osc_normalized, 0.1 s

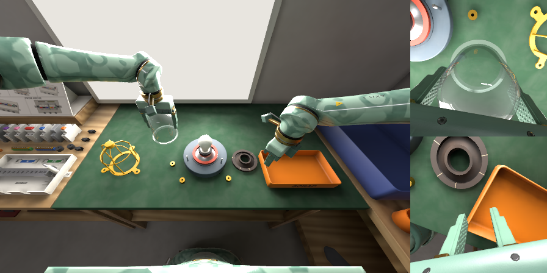R 425 -238 101, 1 -1 -100, 65 -76 2, 35. L 553 168 150, 0 1 -100, 5 100 1, 94. Base. Head 0 49. Camera 163 0 525, 66 0 -75, 0 -100 0

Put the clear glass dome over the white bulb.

[0.000, 0.000, 0.000, 0.000, 0.000, 0.000, 0.36, -0.043, -0.123, 0.105, 0.000, 0.000, 0.000, -0.59, 0.000, 0.000, 0.000, 0.000, 0.000]
